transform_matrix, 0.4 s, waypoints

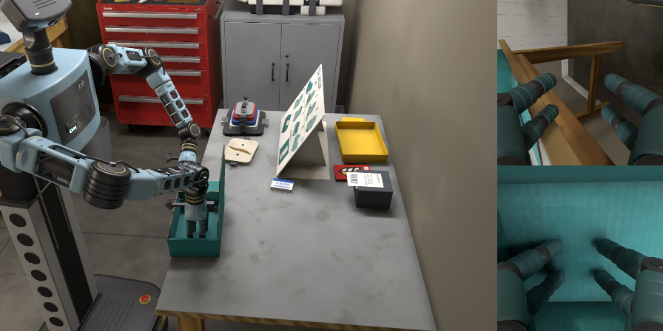R 452 -32 818, 0 -1 -100, -17 99 -1, 31, tips 19 -24 131, 19 24 131, -19 23 131, -19 -24 131. L 316 255 759, 14 -82 -56, -10 55 -83, 46, tips 18 31 131, 19 -31 131, -19 -31 131, -19 31 131. Base. Camera 824 -1050 1826, -17 80 -58, 98 20 -1
right matrix: -0.985 -0.170 -0.001 0.452 -0.170 0.985 -0.006 -0.032 0.002 -0.006 -1.000 0.818; gripper: 0.031; thumb: 0.019 -0.024 0.131; index: 0.019 0.024 0.131; middle: -0.019 0.023 0.131; ring: -0.019 -0.024 0.131
left matrix: -0.984 -0.103 0.144 0.316 -0.177 0.550 -0.816 0.255 0.005 -0.829 -0.559 0.759; gripper: 0.046; thumb: 0.018 0.031 0.131; index: 0.019 -0.031 0.131; middle: -0.019 -0.031 0.131; ring: -0.019 0.031 0.131
base: 0.000 0.000 0.000

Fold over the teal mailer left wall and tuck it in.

right matrix: -0.986 -0.164 0.001 0.452 -0.164 0.986 -0.010 -0.032 0.001 -0.010 -1.000 0.808; gripper: 0.038; thumb: 0.019 -0.024 0.132; index: 0.019 0.029 0.132; middle: -0.019 0.031 0.133; ring: -0.019 -0.025 0.131
left matrix: -0.983 -0.124 0.137 0.319 -0.185 0.634 -0.751 0.243 0.006 -0.763 -0.646 0.810
